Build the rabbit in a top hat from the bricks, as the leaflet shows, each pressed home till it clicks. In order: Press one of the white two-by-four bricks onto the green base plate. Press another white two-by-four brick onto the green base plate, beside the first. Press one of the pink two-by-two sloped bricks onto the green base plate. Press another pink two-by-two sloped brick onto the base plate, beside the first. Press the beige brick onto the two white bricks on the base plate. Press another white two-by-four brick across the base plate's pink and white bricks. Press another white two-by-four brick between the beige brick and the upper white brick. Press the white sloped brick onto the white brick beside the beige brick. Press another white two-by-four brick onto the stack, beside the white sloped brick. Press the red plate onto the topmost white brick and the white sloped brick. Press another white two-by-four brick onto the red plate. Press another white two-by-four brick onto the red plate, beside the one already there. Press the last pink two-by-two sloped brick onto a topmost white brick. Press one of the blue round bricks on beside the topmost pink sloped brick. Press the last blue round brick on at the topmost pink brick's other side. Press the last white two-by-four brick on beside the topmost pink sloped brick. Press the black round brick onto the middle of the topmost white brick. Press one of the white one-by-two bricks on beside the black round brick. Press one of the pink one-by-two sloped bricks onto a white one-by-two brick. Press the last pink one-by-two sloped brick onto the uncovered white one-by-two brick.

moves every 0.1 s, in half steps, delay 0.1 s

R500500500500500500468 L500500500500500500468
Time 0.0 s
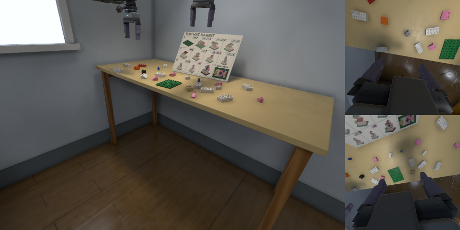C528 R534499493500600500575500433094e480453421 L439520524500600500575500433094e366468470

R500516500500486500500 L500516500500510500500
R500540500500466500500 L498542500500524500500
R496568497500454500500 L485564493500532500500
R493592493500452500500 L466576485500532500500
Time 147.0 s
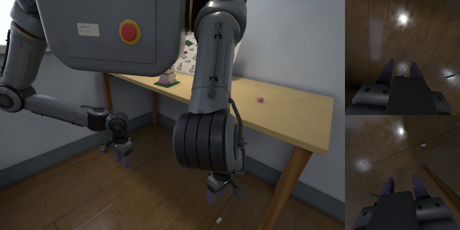C528 R550658364500600500580500561049e516543306 L449644394500600499577500436047e363562387

R500516500e498516500 L500516498e500516500
R500510500e500508500 L500510500e500508500
hold
hold
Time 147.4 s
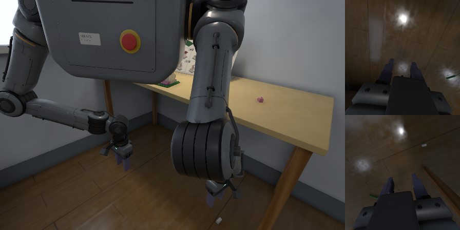C528 R550660364500600500580500561049e515547306 L449647394500600499577500436047e362567387

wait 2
R500504500 L502504500
R500514500e500512500 L500514500e500514500
R500526500e500526500 L500524500e500526500
R500534500e500536500 L500534500e500536500
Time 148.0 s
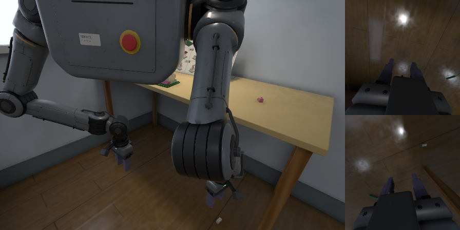C528 R550662364500600500580500561049e515549306 L449649394500600499577500436047e363568387

R500542500e500540500 L500542500e500540500
R500552500e504546503 L500552500e502542498
R500550500e504544503 L500548500e502542498
R500542500e500540500 L500542500e500540500
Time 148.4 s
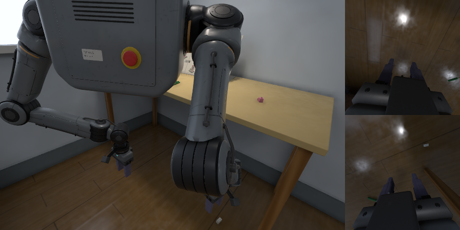C528 R550672364500600500580500561049e516558307 L449658394500600499577500436047e363577387

R500538500e500538500 L500540500e500540500
R500540500e500538500 L500540500e500540500
R500538500e500538500 L500538500e500540500
R500538500e500538500 L500540500e500540500
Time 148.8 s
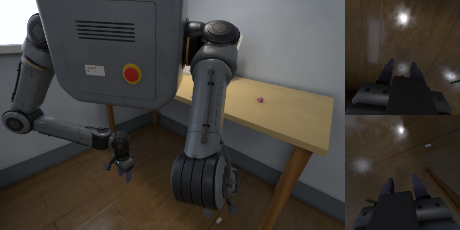C528 R550681364500600500580500561049e516567307 L449667394500600499577500436047e363586387

R500538500e498538500 L500538500e498538500
R500540500e500540500 L500538500e500538500
R500540500e500540500 L498540500e500538500
R500536502e500538500 L500538500e500538500
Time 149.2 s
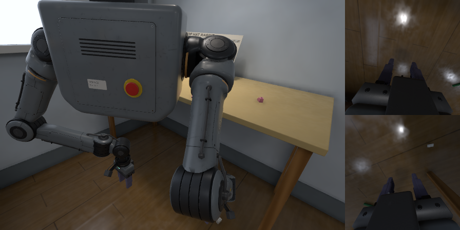C528 R550690364500600500580500561049e516576307 L449676394500600499577500436047e363594387

R500536500e500538500 L500538500e500538500
R500538500e500538498 L500538500e500538500
R500540500e500538500 L500538500e500540500
R500538500e500538500 L500538500e500540500
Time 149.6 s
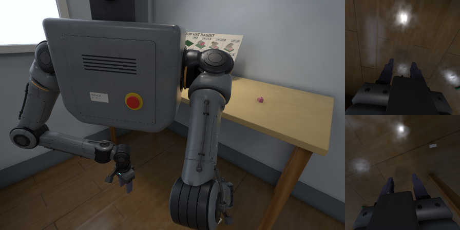C528 R550698364500600500580500561049e516584307 L449685394500600499577500436047e363603387

R500540500e500538500 L500540500e500540500
R500540500e500538500 L500540500e500540500
R500534500e498536498 L500534500e498538502
R500524500e495532495 L500524500e495536503
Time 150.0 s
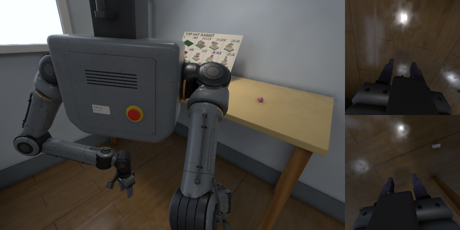C528 R550707364500600500580500561049e516593307 L449694394500600499577500436047e363612387

R500514500e496520497 L500514500e498522502
L500504500
hold
hold
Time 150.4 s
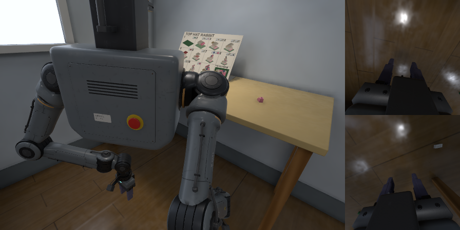C528 R550710364500600500580500561049e515597306 L449697394500600499577500436047e362617387

hold
R513514517500500500497
R528530534
R544544556
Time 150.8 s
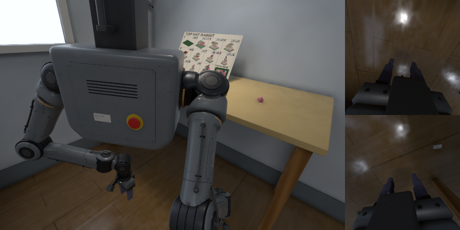C528 R552713366499600500579500561049e516599307 L449697393500600499577500436047e363617387

R557556571
R562560576
R560560576e549560579
R558562573e548554583
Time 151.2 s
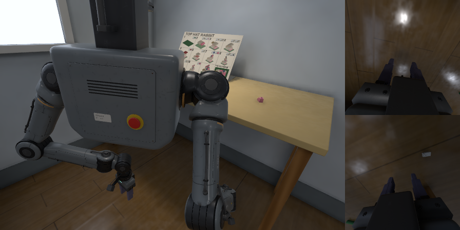C528 R564725381500600500580500561046e527613320 L449697394500600499577500436047e363617387

R555564570e553546588
R554568566500500498500
R549570559
R534560542
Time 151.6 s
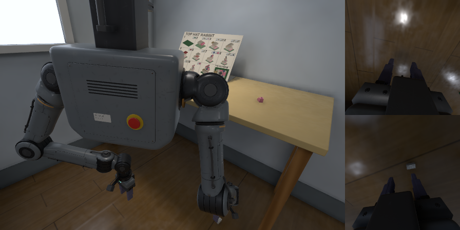C528 R577740397500600500580500561046e539623340 L449697394500600499577500436047e362617387

R518544522
R505526505
hold
hold
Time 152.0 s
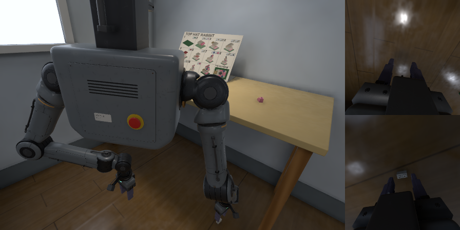C528 R581748402500600500580500561046e546626353 L449697394500600499577500436047e363617387

hold
R502510498
R503524496500502500500
R501528496
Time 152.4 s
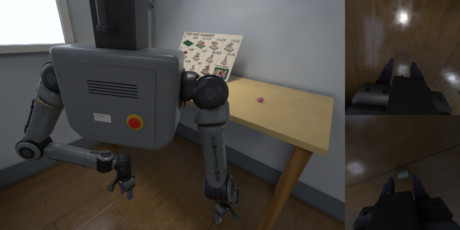C528 R581750401500600500580500560046e546626354 L449697394500600499577500436047e363617387

R498528500
R498522500
R500514500
hold
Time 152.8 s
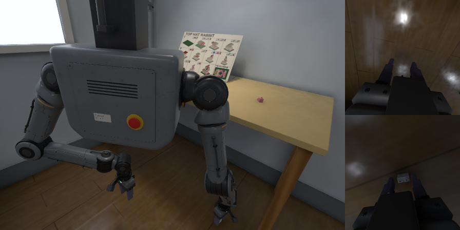C528 R581756400500600500580500560046e548627360 L449697394500600499577500436047e363617387

hold
R500500498500500500460
R500500498500500500460
R500500500500500500460
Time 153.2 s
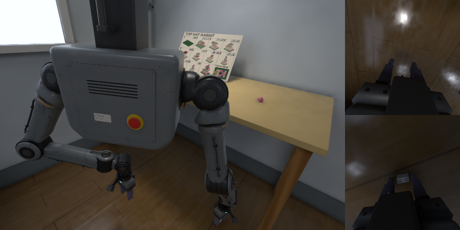C528 R581756400500600500580500560046e549627361 L449697394500600499577500436047e363617387

hold
R500500500500500500460
R500500500500500500469
R500496500
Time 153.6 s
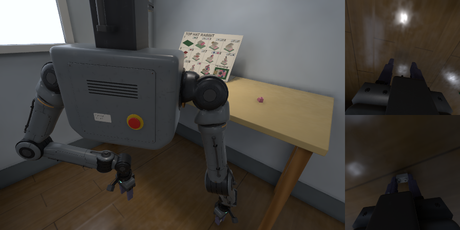C528 R581756400500600500580500560030e549627361 L449697394500600499577500436047e363617387

R500478500
R496454497
R490428490
R478410477e455484409
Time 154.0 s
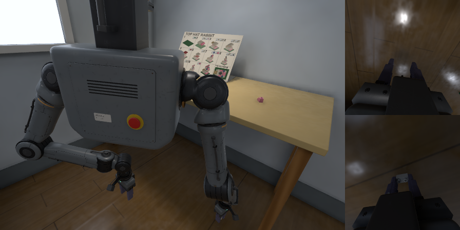C528 R581748400500600500580500560030e547626355 L449697394500600499577500436047e363617387

R464412458e444478407
R448426444
R437436438
R434442435
